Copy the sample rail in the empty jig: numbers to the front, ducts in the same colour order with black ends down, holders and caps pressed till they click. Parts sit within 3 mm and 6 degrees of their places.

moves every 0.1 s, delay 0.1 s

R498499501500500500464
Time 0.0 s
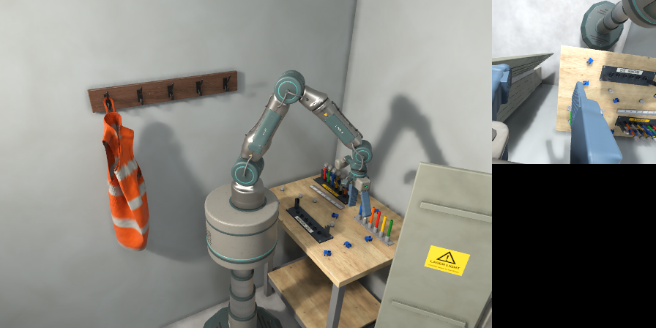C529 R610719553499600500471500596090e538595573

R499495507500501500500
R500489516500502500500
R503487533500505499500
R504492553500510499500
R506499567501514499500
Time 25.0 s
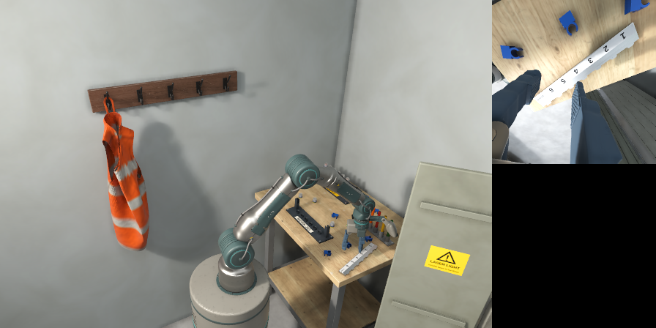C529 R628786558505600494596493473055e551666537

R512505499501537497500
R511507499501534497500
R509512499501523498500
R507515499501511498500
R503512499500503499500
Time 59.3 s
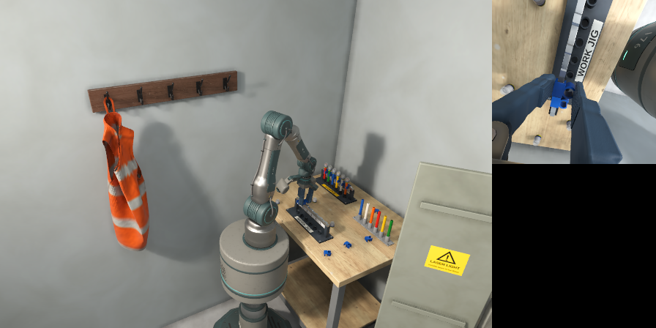C529 R573780640497600499411497455032e530644597

R499511500
R500511500
R500510499
R499509499
R499508499
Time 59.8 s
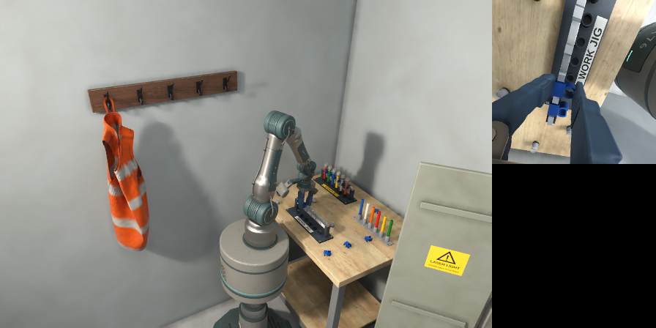C529 R573785640497600499411497455032e534645600

R499510499
R499511499
hold
R499506499
R499500499
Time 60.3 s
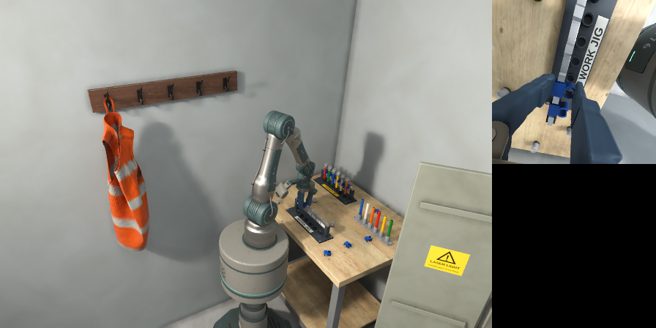C529 R573785640499600500411499455032e534645601

R499496499
R499492499
R499492499500500500500
hold
hold
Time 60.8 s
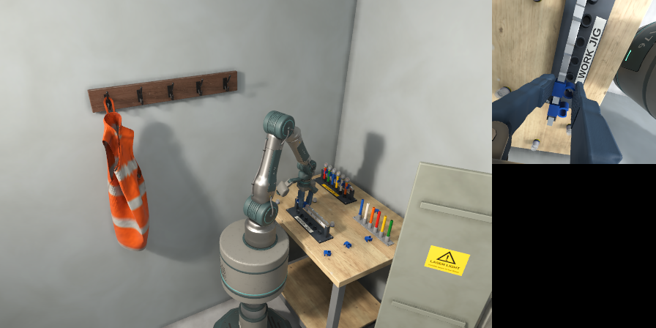C529 R573784640497600499411496455032e533645599

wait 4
R499507499
R499512499
R500506499
R499498499500500500510
hold
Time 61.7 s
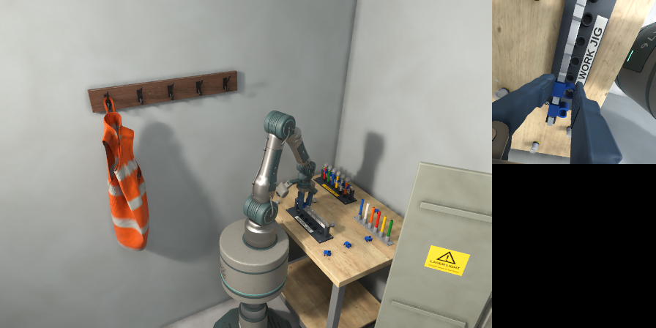C529 R573785640498600499411497455032e534645601

hold
R499498499
hold
hold
hold
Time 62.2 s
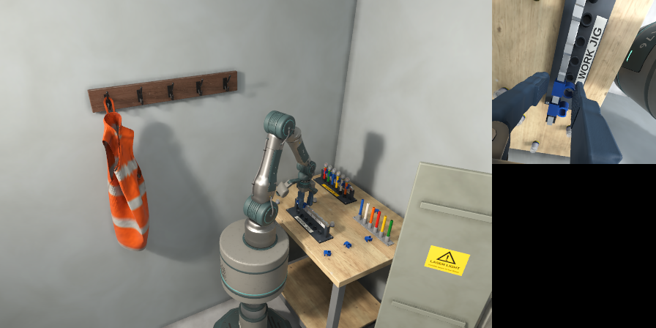C529 R573785640497600499411497455043e534645600

R498499498
R497497498
R497489498
R501479499500501500504
R516469501500504500500
R534465504500509500500
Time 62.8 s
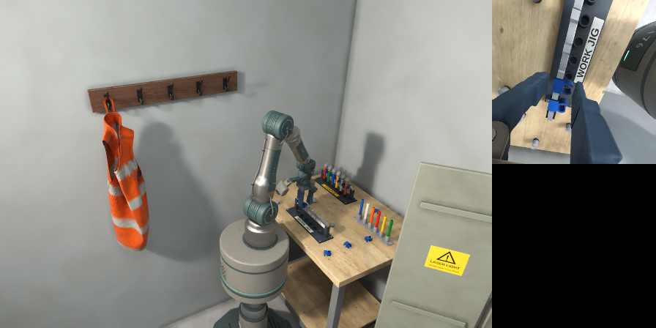C529 R572781640497600499411497455045e531644597

R551473507500513500500
R559486508500515500500
R563496508500517500500
R564500508500519500500
R563502508501520500500
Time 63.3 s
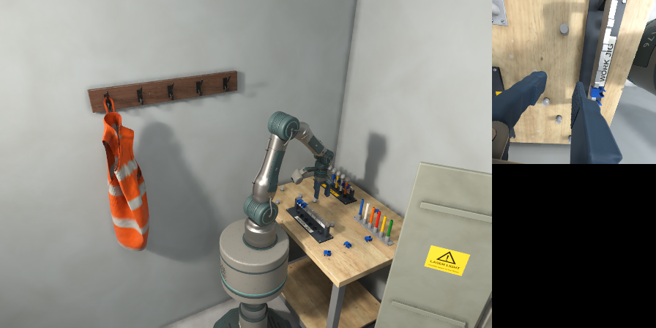C529 R597771644496600499403496476047e540647600

R563503509501521500500
R563503509500521499500
R564504509500522499500
R564504509500522499500
R564505508501521500500
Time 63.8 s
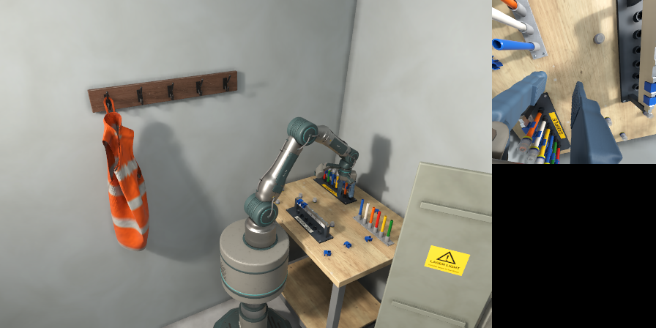C529 R629772649495600501401495512047e562657609

R563506509501520500500
R562509509501520500500
R560515509500519499500
R557522508500517499500
R548532507500514500500
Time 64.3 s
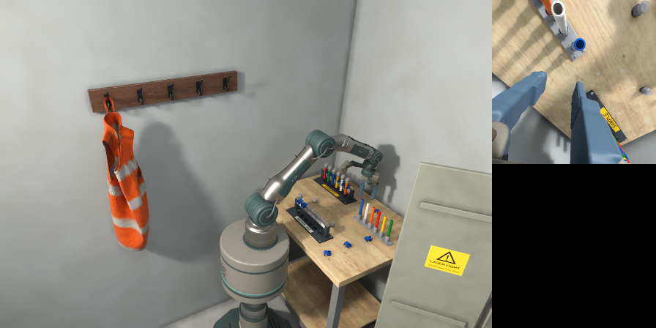C529 R661776654494600503411493546047e584677615

R537538505501512500500
R521537503501508499500
R508528502
R500515501
R499506500
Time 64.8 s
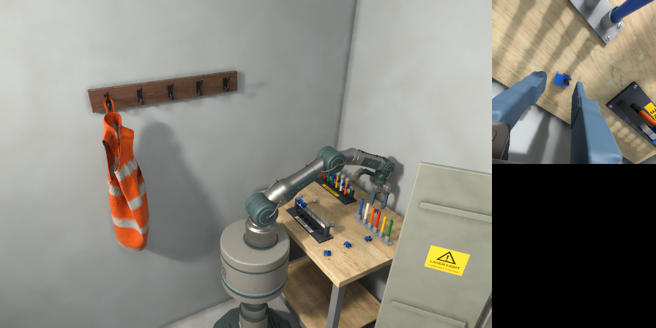C529 R677793657494600504421493561047e598698618

hold
hold
hold
hold
R500505499500501500500
R502511499
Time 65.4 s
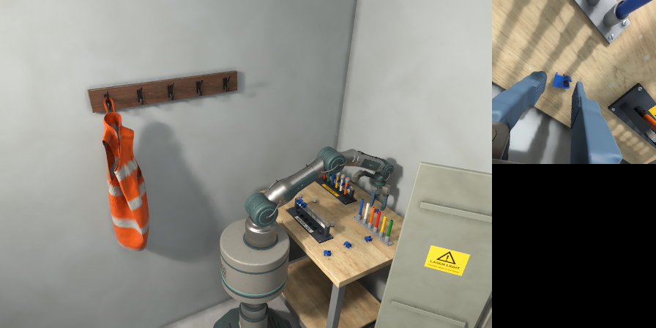C529 R677795657495600504421493561047e598698618

R502517499500501501500
R500517499
R499514499
R499509499
R499504499
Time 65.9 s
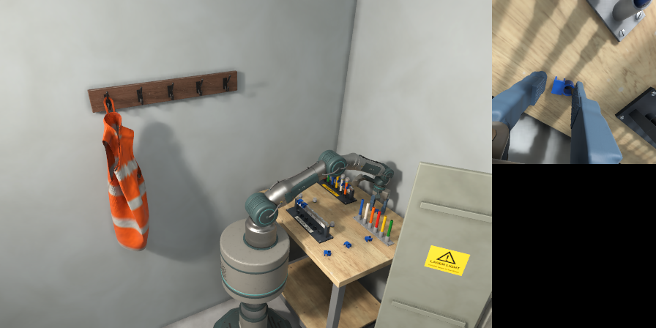C529 R678802657494600504422493562047e600703619

hold
R499501499500500500460
R499501499500500500460
R499501499500500500460
R499501499500500499467
